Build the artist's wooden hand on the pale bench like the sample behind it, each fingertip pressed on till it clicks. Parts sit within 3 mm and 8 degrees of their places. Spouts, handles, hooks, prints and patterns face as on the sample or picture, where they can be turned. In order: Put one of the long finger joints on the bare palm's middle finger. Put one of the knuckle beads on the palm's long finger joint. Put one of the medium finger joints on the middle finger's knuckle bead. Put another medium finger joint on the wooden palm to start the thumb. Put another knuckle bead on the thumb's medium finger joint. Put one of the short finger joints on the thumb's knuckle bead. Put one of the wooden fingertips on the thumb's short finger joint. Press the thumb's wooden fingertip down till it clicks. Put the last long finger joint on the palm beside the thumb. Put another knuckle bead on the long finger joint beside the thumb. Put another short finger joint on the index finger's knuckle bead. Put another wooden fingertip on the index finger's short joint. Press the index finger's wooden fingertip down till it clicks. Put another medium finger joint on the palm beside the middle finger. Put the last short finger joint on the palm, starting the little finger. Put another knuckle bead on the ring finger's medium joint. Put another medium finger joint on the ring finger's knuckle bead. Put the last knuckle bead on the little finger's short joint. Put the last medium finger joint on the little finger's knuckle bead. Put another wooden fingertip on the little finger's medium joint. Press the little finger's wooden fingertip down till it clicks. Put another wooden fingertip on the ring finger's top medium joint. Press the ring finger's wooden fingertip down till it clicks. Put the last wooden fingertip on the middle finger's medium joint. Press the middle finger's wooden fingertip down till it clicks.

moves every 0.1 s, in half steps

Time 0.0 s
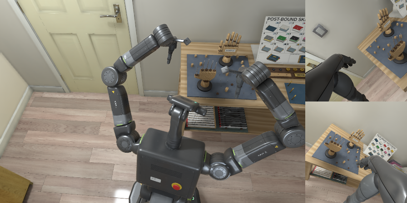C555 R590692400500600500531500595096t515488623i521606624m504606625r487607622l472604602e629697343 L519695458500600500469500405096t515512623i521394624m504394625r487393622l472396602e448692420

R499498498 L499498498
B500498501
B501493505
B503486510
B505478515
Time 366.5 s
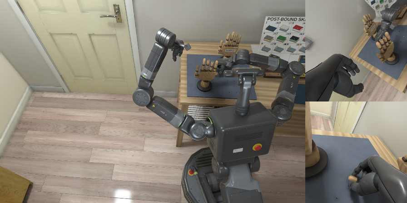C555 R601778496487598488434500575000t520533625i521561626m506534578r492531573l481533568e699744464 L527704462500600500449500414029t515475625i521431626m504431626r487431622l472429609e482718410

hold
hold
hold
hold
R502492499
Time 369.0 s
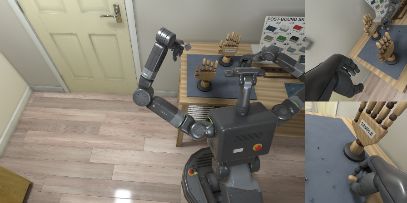C555 R645776504485598491448500586000t522534624i521562626m506534578r492531573l481533568e726747440 L527704462500600500449500414029t515475625i521431626m504431626r487431622l472429609e482718409

R504514500
R502508499
hold
R499498498
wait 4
R498498497
hold
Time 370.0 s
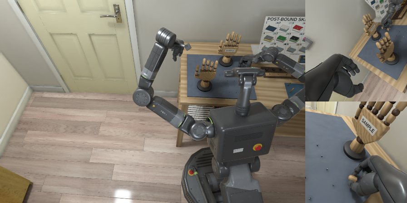C555 R646778504485599491449500586000t522534624i521562626m506534578r492531573l481533568e726748440 L527704462500600500449500414029t515475625i521431626m504431626r487431622l472429609e482718409

hold
R499498498
hold
Rt502492500i500505500
Rt504489500
Rt506488500i499504500
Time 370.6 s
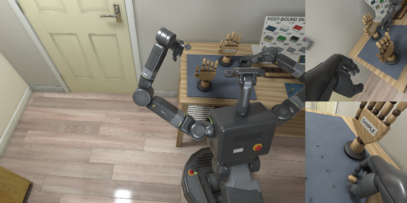C555 R645778504485599491449500586008t525526624i521565626m506534578r492531573l481533568e726748440 L527704462500600500449500414029t515475625i521431626m504431626r487431622l472429609e482718409

Rt501492500i499506500
Rt498499500i500507500
Rt497502500i501507501
Rt498503500i501501501
Ri501497501
Ri501495500
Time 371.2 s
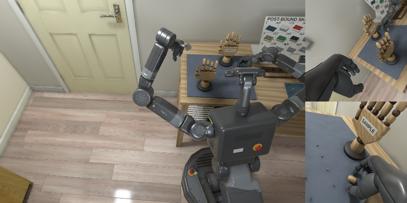C555 R645778504485599491449500586013t524524624i521571627m506534578r492531573l481533568e726747440 L527704462500600500449500414029t515475625i521431626m504431626r487431622l472429609e482718409

Ri500494500
Ri499493499
hold
Ri499500499
Ri499504500
Ri499504500
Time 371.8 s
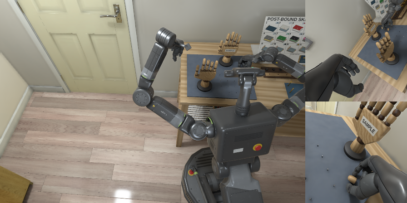C555 R645778504485599491449500586010t523525624i520565626m506534578r492531573l481533568e726748440 L527704462500600500449500414029t515475625i521431626m504431626r487431622l472429609e482718409

Ri500505500
R502498499i501505500
Ri502505500
Ri503504501
Ri502500501
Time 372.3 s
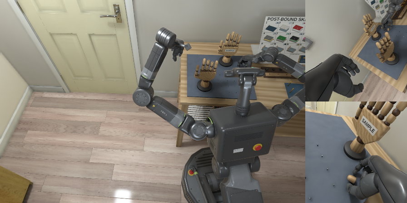C555 R646778504485599491449500586013t523525624i521571626m506534578r492531573l481533568e726748440 L527704462500600500449500414029t515475625i521431626m504431626r487431622l472429609e482718409

Ri500496500
R499496498502500499500i499496500
R499494498505500492500i497495500
R495494496509500485500
R494492494514502477500t499499500i499501499
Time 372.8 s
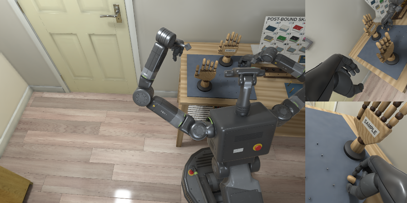C555 R645778504492600495449500586010t523525624i520566627m506534578r492531573l481533568e725747441 L527704462500600500449500414029t515475625i521431626m504431626r487431622l472429609e482718409

R494492494517502470500t498499501i501504500
R492492495519502466500i501504500
R492494495519502466500t499499500i501502499
R494496494519502466500i501502499
R493496493519502466500i500500499
